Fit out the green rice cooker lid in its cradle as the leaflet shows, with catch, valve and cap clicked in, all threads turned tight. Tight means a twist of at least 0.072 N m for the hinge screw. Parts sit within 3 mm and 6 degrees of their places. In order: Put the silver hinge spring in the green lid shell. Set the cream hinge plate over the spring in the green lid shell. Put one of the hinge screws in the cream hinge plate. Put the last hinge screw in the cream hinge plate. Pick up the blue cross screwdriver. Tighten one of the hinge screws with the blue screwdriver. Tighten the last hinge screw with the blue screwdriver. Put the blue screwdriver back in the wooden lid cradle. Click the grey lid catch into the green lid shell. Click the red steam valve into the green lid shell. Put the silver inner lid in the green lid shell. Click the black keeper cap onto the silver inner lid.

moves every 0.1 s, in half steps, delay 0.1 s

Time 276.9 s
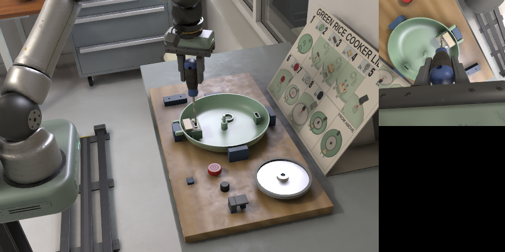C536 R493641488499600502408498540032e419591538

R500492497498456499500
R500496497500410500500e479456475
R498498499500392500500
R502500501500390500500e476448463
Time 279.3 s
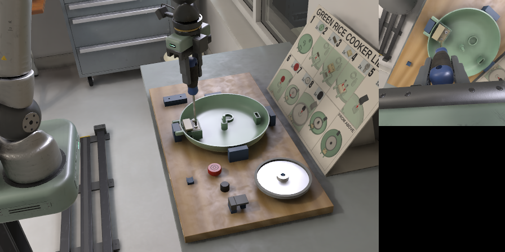C536 R493640488501600501557499582032e406554485

R499498502
hold
R500502500500500500500
R500506500
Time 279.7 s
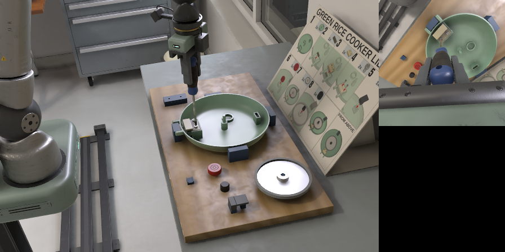C536 R493639488501600501548499587032e406554484

R500510500500508500500
R500506500500548500500e499504514
R500502500500590500500
R500504500500608500500
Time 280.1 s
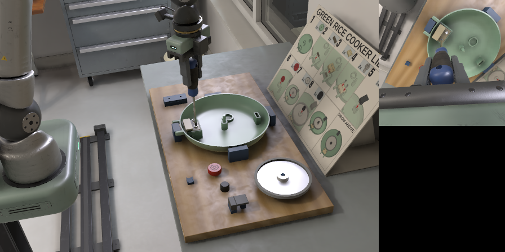C536 R493641488501600501569499573032e406554486

R500504500500610500500e497506526
R500504500500610500500
R500504503500612500500e497510539
R500504500500612500500
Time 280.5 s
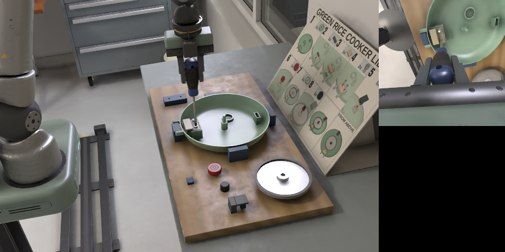C536 R493641488501600500600499496032e406555491

R502504501498612499500e500516551
R500504500498612499500
R502504501498610499500e504526562
R501504498498610499500
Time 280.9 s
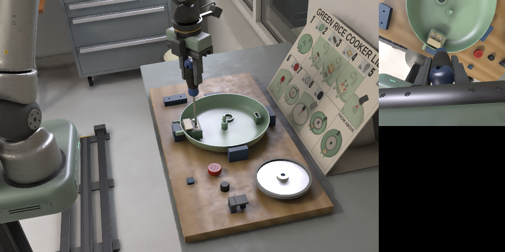C536 R492641488500600499562499422032e406559501

R500504500498612499500e509536569
R501504498498612499500
R502504501497612500500e515548571
R503504500497612500500
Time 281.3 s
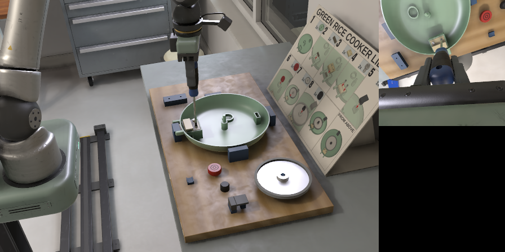C536 R492641488499600500482500402032e408566515

R500504500497610500500e519554563
R501504498498610499500
R500504500497612500500e522558556
R500504500497612500500
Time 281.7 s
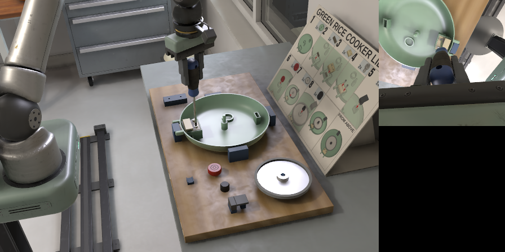C536 R492641488499600501414499449032e412577528

R500504500497612500500
R501504498497610500500e527562540
R501502498497602500500
R500498500497564500500
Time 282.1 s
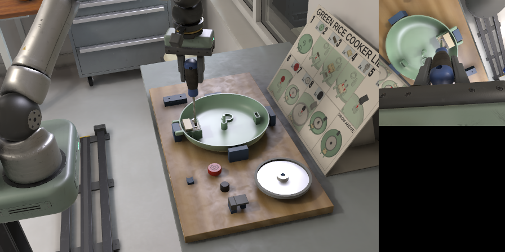C536 R493641489499600502405498531032e417589537

R498492499498514499500
R498492499498456499500e490480490
R501496498500410500500e482460478
R500498500499392502500
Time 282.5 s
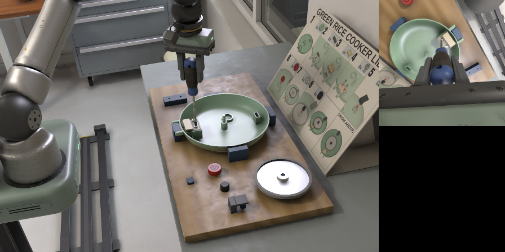C536 R492640488499600500403499524032e418591538

R500498500500390500500
R499500502500390500500e474448459
R500500500500390500500
R500498500500390500500e479450450
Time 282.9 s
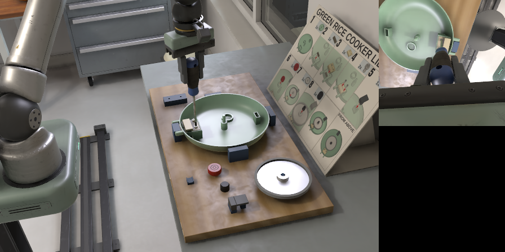C536 R492640488499600499418499443032e412579530

R501498498500390500500
R500500500500390500500e482454442
R500500500500390500500
R500500500500390500500e486460438
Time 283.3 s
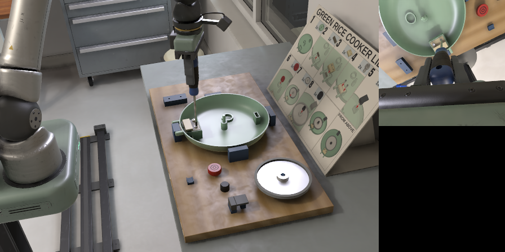C536 R492640488500600499489499401032e408568518

R500498500500390500500
R500498500500390500500e491468437
R500498500500390500500
R500500500500390500500e497480446
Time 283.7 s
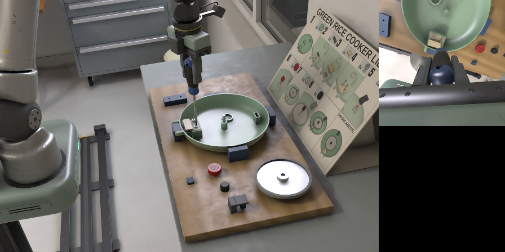C536 R493640488501600499568499427032e405559503

R500500500500390500500
R500500500500390500500
R500500500500390500500e499490466
R500500500501390498500
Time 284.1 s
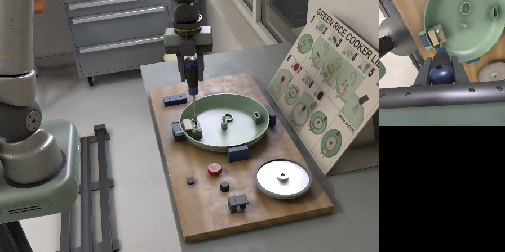C536 R493640488501600500600499504032e405555491

R500500503500390500500
R500498500500390500500e504496482
R500500500500398500500
R500500500500436500500
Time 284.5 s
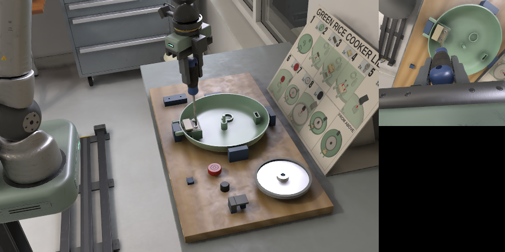C536 R493640489501600501564499577032e406554486

hold
hold
R500500500500500500500
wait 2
R497504500
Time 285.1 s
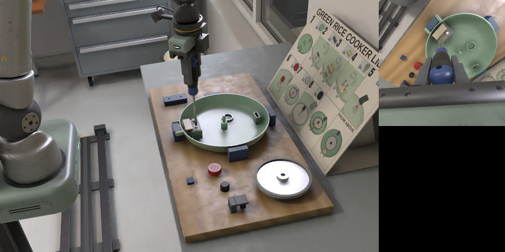C536 R493640488501600501548499588032e406554485

R498508499500508500500
R500506500500548500500
R500504500500590500500e499504520
R500504500500606500500
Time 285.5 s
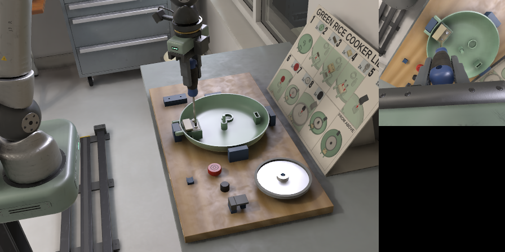C536 R493641488501600501562499579032e406554485

R502504501500610500500
R502504501500612500500e498508532
R500504500500612500500
R500504500498612499500e499512543
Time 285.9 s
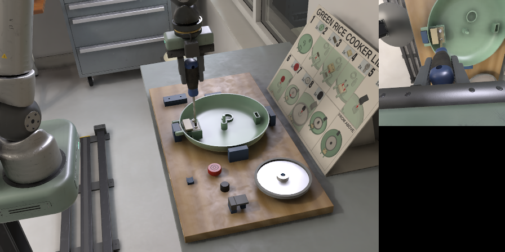C536 R493641488501600500600499507032e406555491

R500504500500612500500
R502504501498612499500e502522558
R500504500498612499500
R500504500498612499500e506532566
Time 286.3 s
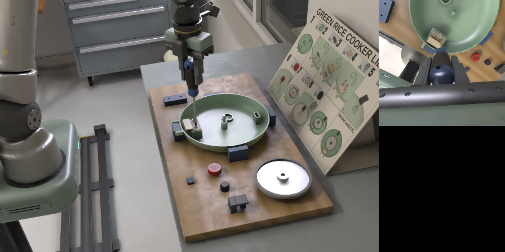C536 R492641488500600500571500429032e406559501

R501504498498612499500
R503504500497612500500e515544571
R501504498497610500500
R501504498497610500500e516550566
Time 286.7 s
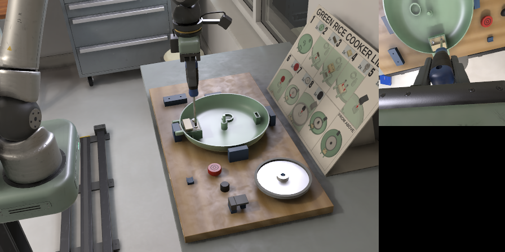C536 R492641488499600500492500400032e408566515

R500504500497612500500
R500504500497612500500e521558560
R501504498497612500500
R501504498497612500500
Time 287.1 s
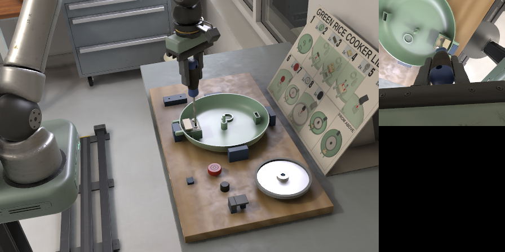C536 R492641488499600501420499440032e412577528

R501504498497612500500e524560547
R500504500497612500500
R500502500497602500500
R501498498497562500500e514536521
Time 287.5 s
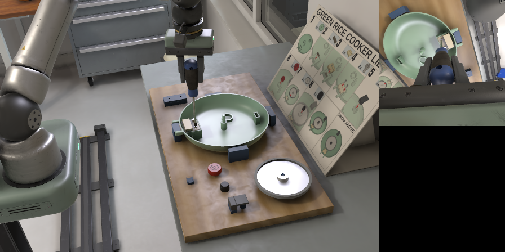C536 R492641489499600502402498522032e417589537

R501492498497514500500
R500492500498456499500
R498496499501410498500
R498500499500394500500e476450469
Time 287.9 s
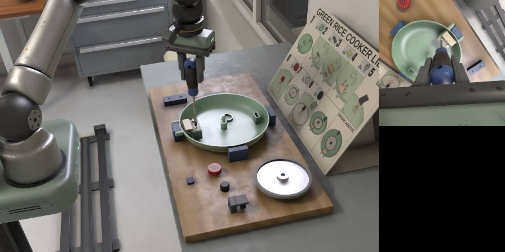C536 R493640488499600500406499533032e418590538

R500500500500390500500
R502498501500390500500e476448460
R501498498500390500500
R500500500500390500500e477450451
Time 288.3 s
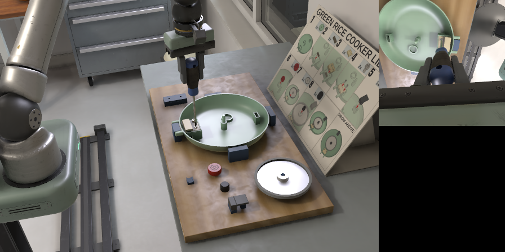C536 R492640488499600500412499452032e412579530

R500498500500390500500
R500498500500390500500e481454444
R500500500500390500500
R499500502500390500500e486460438
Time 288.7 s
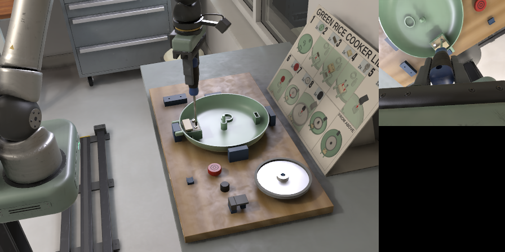C536 R493640488499600499479499402032e408568518

R500498500500390500500
R500500500500390500500e491470437
R500500500500390500500
R500500500500390500500e497478446
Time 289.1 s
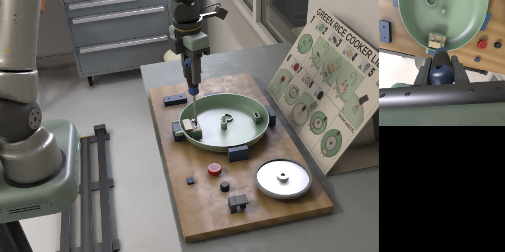C536 R492640488500600499560499420032e406560503

R500498500500390500500
R500498500501390498500e498488458
R500500500501390498500
R500500500500390500500
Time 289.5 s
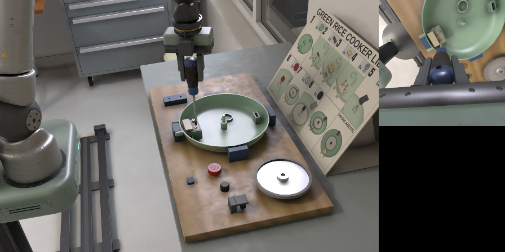C536 R493640488501600500600499493032e405556492

R500500500500390500500
R500500500500390500500e501496483
R500500500500398500500
R500500500500436500500
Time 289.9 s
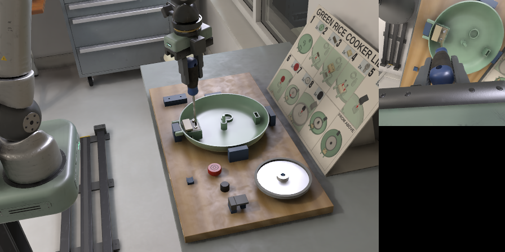C536 R493640488501600501571499571032e406554486

hold
R499498502
R500500503500500500500
R500500500
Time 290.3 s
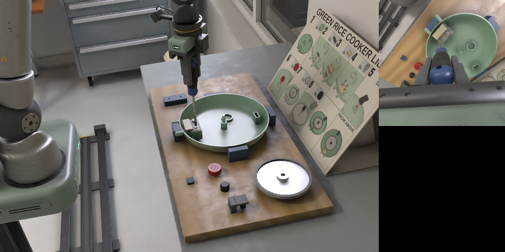C536 R493640488501600501548499587032e406554485

R500504500
R498508499500508500500
R498508499500548500500
R500504500500590500500e499504520
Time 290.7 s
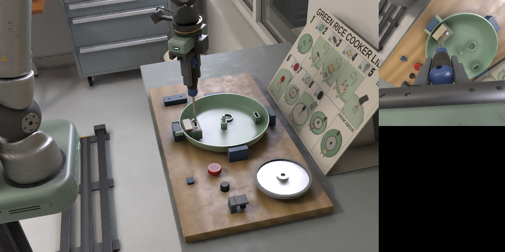C536 R492641488501600501550499586032e406554485

R502504501500608500500
R502504501500610500500
R500504500500612500500e499506530
R500504500501612498500
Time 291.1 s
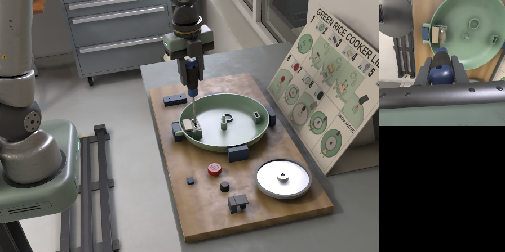C536 R492641488501600500596499528032e406555489

R500504500500612500500e498512544
R502504501500612500500
R502504501498612499500e502522558
R500504500498612499500
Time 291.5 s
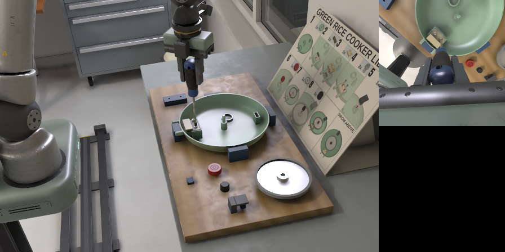C536 R492641488500600500584500446032e406557498

R501504498498612499500e506532566
R503504500498612499500
R502504501497612500500e512542571
R501504498497612500500
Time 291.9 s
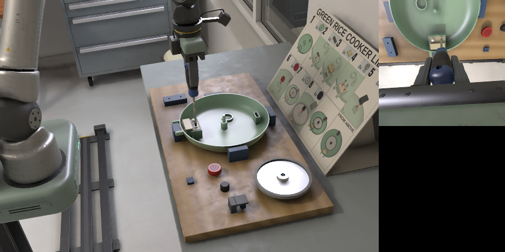C536 R492641488500600500514500401032e407564511

R501504498497612500500e516552566
R501504498497612500500
R500504500496612499500e520558562
R500504500496612499500
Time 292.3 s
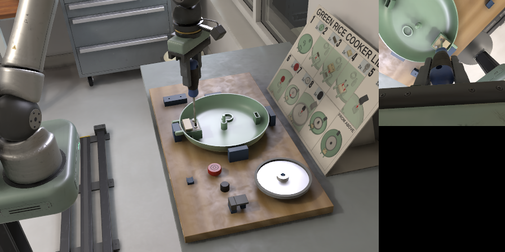C536 R492641488499600501435500424032e411574524

R501504498497612500500e524558550
R501504498497612500500
R501504498497612500500e526560541
R501502498497604500500
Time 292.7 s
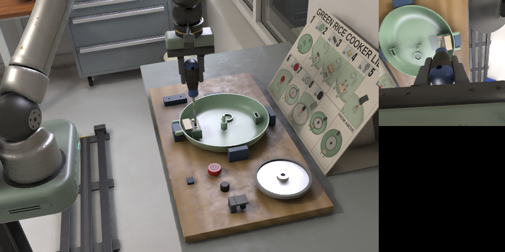C536 R492641488499600501400499500032e416585535

R501498498497564500500
R498492499498516499500
R498492499498456499500e489482491
R501496498500410500500e480460477
